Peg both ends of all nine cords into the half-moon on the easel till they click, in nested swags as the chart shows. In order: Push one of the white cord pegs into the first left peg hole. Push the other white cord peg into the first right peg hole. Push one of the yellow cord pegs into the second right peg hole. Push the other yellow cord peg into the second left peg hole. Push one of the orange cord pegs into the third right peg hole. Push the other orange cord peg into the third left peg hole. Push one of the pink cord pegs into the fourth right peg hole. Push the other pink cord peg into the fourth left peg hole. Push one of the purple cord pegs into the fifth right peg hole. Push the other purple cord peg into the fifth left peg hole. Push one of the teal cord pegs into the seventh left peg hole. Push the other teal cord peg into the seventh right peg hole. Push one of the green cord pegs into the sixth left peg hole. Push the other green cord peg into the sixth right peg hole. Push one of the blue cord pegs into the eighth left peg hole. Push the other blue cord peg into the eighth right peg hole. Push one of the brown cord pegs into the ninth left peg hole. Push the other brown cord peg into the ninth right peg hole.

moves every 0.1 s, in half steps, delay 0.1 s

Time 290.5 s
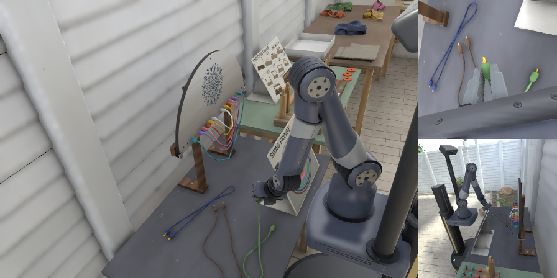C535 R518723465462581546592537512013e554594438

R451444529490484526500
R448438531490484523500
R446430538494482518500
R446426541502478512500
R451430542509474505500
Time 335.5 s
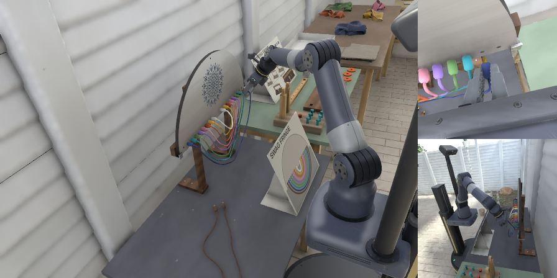C535 R524677594448580529549500587013e578604499

R499500496
hold
hold
R502498499
hold
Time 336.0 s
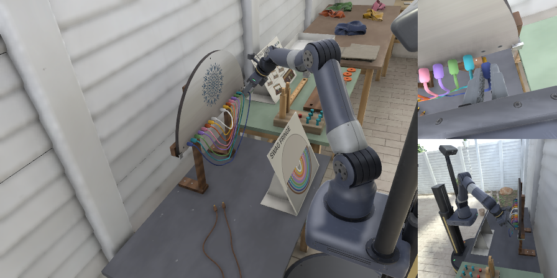C535 R524677593448580529549500587013e578604499

hold
hold
hold
hold
R498498501
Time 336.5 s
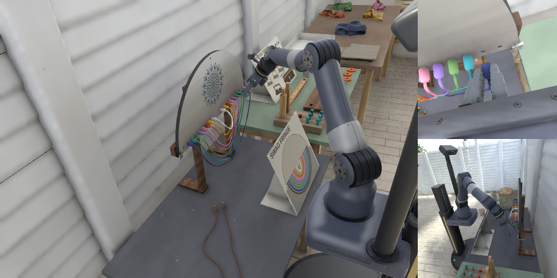C535 R524677593448580529549500587013e578604499

R495498504
R493498503
R493498503
R494498502
R494498502
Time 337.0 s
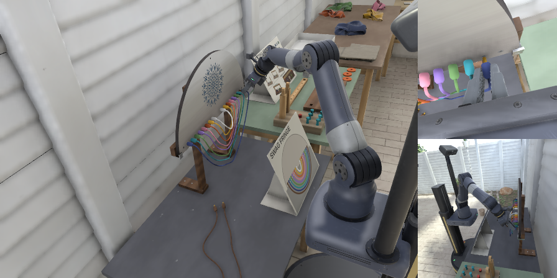C535 R522677595448580529549500587013e577605500

R496498501
R497500503
R494500502
R491500505
R489500506
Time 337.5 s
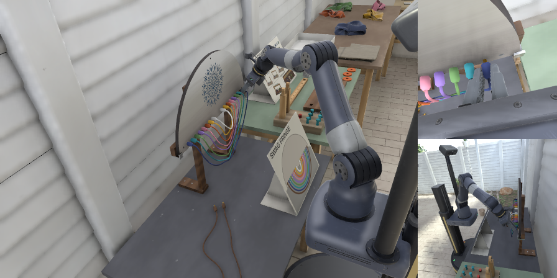C535 R521677595448580529549500587013e577606501

R489500506
R488500507
R485500507
R483500508
R485500507
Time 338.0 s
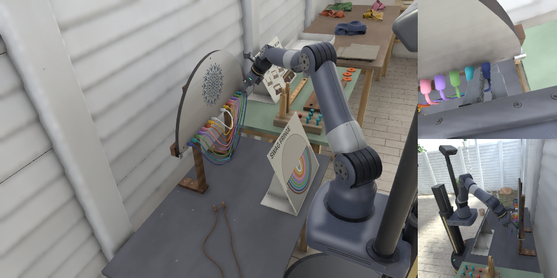C535 R520677596449581529549500587013e576607502

hold
hold
R491498505
R496498501
R500498500
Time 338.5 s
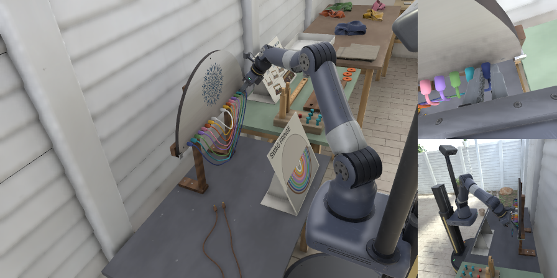C535 R520677596449581529549500587013e575608502

R503498497
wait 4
R503498497
hold
hold
hold
R503498497500500500510
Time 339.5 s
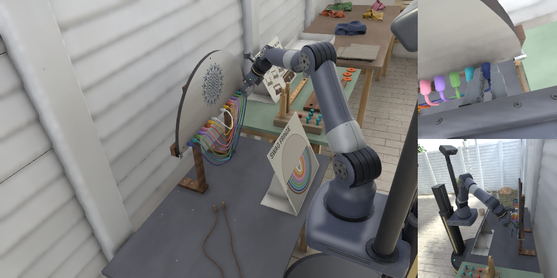C535 R520677596448580529549500587013e576607501

R503498497500500500506
hold
hold
R502498499
R505492496
R509486492
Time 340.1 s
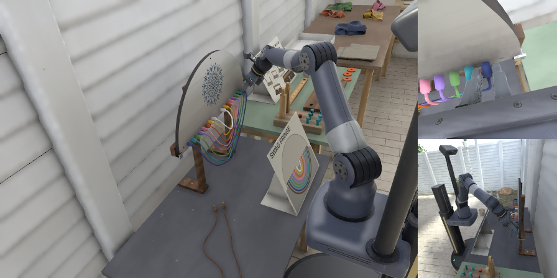C535 R520677596448580529549500587019e576607501

R515476483
R516472469500500500504
R511478440
R502492413500502497500
R491506399497506493500
